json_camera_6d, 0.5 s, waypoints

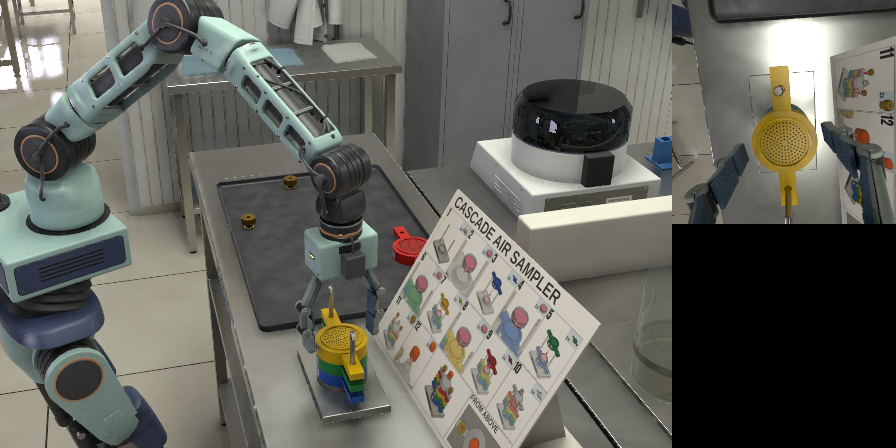R 8 170 1404, 0 88 48, 90 -21 38, 98. Base. Camera 910, -1 -88 -47
{"arm": {"position": [0.008, 0.170, 1.404], "rotation": [-0.433, -0.432, 0.791, 0.901, -0.212, 0.378], "gripper": 0.098}, "base": [0.000, 0.000, 0.000]}

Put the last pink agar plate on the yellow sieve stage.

{"arm": {"position": [0.008, 0.117, 1.386], "rotation": [-0.433, -0.432, 0.791, 0.901, -0.213, 0.378], "gripper": 0.095}, "base": [0.000, 0.000, 0.000]}
